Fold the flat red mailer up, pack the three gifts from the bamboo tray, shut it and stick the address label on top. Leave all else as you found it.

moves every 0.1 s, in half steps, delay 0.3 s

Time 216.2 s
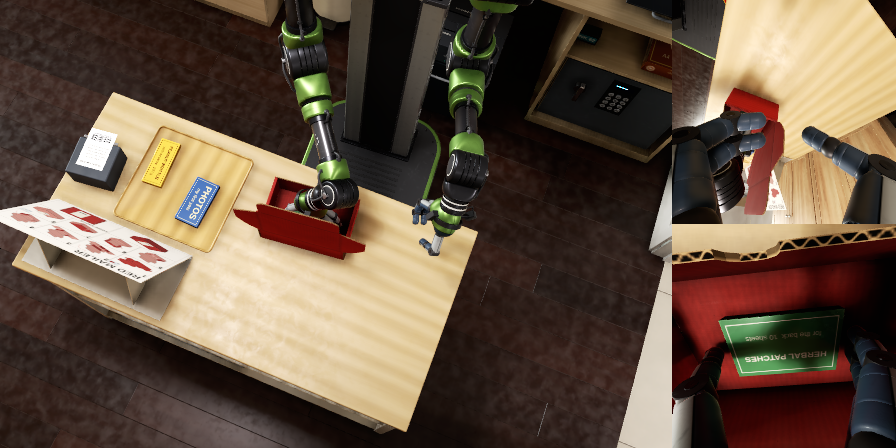C571 R486940402498600495596500472126t500423644i512575646m488576646e483857479 L553890377461592496510500401035t500526630i512475630m488475630e583860480

R402396547484528500500
R365438558488540496500
R343470560492550494500
R330490563495554493500
R331498558495558493500
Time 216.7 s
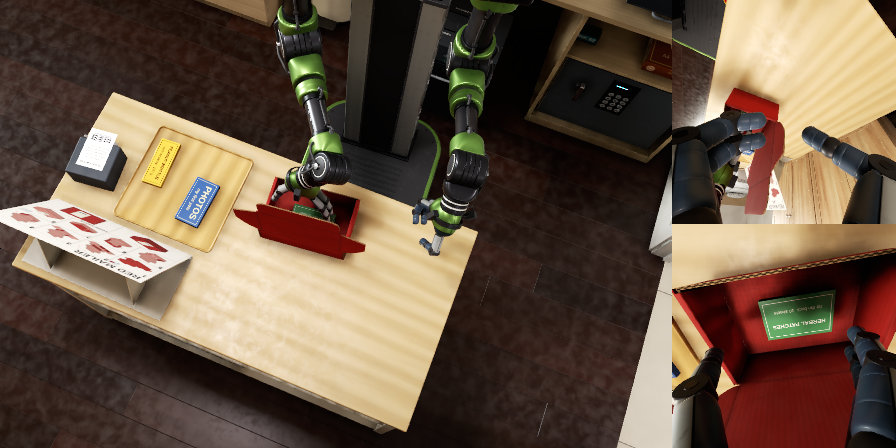C571 R478919406496599484594498465126t500423644i512575646m488576646e479859492 L553890377461592496510500401035t500526630i512475630m488475630e583860480

R336504552494562492500
R348510538492568491500
R363518525489574488500
R375524511487578487500
R384530503486582486500
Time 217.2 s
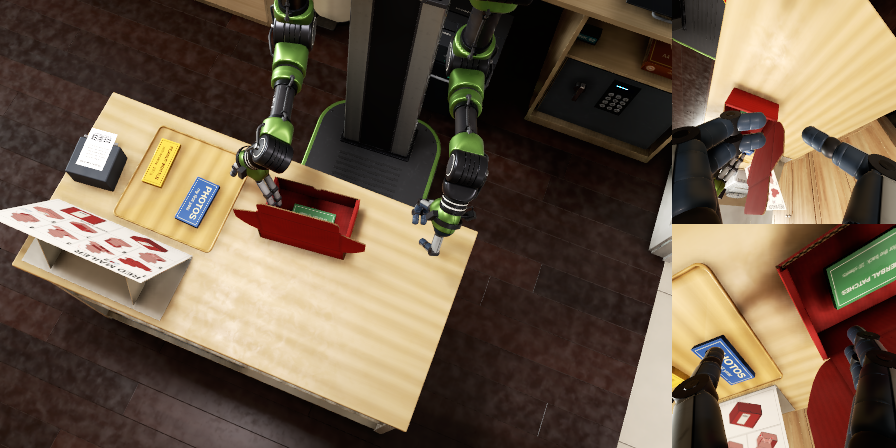C571 R449917416495598482577492437126t500423644i512575646m488576646e476860501 L553890377461592496510500401035t500526630i512475630m488475630e583860480

R395532499489582486500
R412534498490584484500
R427534497494582482500
R441534496495582481500
R448534497496582479500
